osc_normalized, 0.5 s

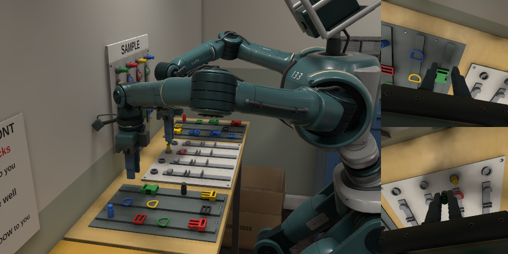R 500 -10 73, -1 0 -100, 1 -100 0, 14. L 529 240 63, 0 0 -100, 4 -100 0, 30. Base. Camera 170 1119 503, 21 -92 -32, -98 -22 -1

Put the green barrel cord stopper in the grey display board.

[0.069, 0.676, -0.105, 0.000, 0.000, 0.000, 0.88, 0.036, 0.695, 0.005, -0.006, 0.012, -0.046, 0.46, 0.000, 0.000, 0.000]
